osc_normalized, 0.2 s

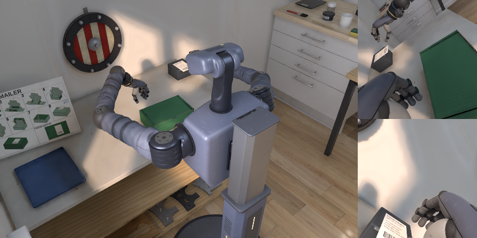R 789 -428 135, 68 1 -74, 74 0 68, 26, tips 15 27 124, 21 67 125, 4 67 125, -13 68 122, -28 70 109. L 636 12 143, 0 0 -100, -15 99 0, 36, tips 15 -22 124, 21 -73 125, 4 -72 125, -13 -73 122, -28 -75 110. Base. Camera -621 634 1143, 64 -43 -64, -58 -81 -3

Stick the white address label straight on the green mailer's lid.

[0.001, 0.019, -0.039, -0.001, -0.085, 0.000, 0.46, 0.000, 0.000, 0.000, 0.000, 0.000, 0.000, 0.000, 0.000, 0.000, 0.000, 0.000, 0.000, 0.000, 0.000, 0.000, 0.000, 0.000, 0.000, 0.000, 0.000, 0.000, 0.25, 0.000, 0.000, 0.000, 0.000, 0.000, 0.000, 0.000, 0.000, 0.000, 0.000, 0.000, 0.000, 0.000, 0.000, 0.000, 0.000, 0.000, 0.000]
